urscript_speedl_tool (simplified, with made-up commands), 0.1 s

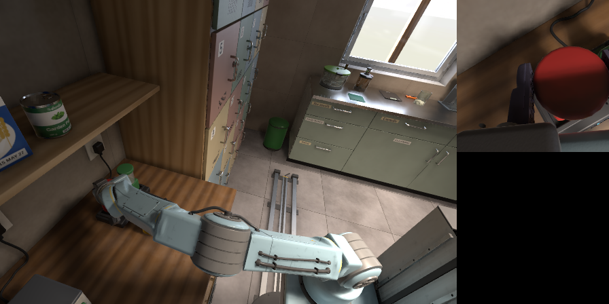R -363 592 478, -68 50 53, 61 -1 79, 57. Base. Camera 748, 8 62 78, 99 -12 0

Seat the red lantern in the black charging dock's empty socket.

speedl(in_tool([-0.026, 0.003, 0.018, 0.00, 0.00, 0.00]), a=5)
rq_move(87)
set_base([0.000, 0.000, 0.00])
